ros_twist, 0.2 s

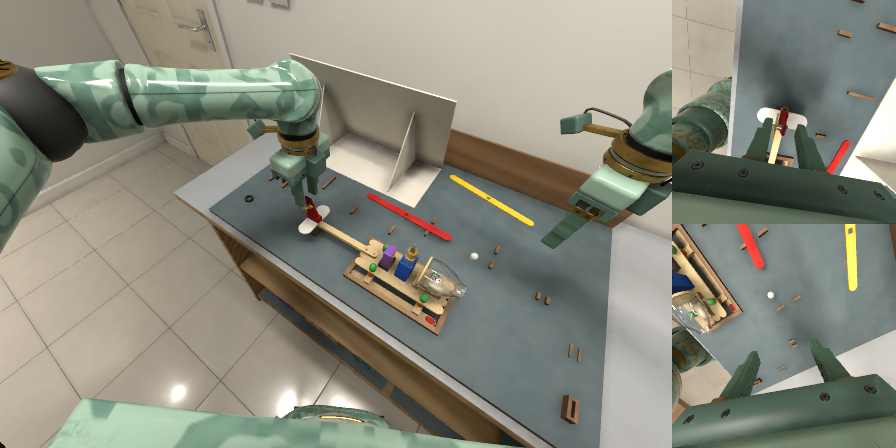R 423 -333 191, 0 -1 -100, 68 -73 0, 69. L 519 103 128, 0 0 -100, 86 -50 0, 32. Base. Camera 143 7 513, 62 6 -78, 9 -100 0

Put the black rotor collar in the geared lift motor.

right_twist: {linear: {x: 0.000, y: 0.000, z: 0.000}, angular: {x: 0.00, y: 0.00, z: 0.00}}
right_gripper: {position: 0.069}
left_twist: {linear: {x: 0.035, y: 0.087, z: 0.037}, angular: {x: 0.00, y: 0.01, z: 0.61}}
left_gripper: {position: 0.032}
cmd_vel: {linear: {x: 0.000, y: 0.000}, angular: {z: 0.00}}
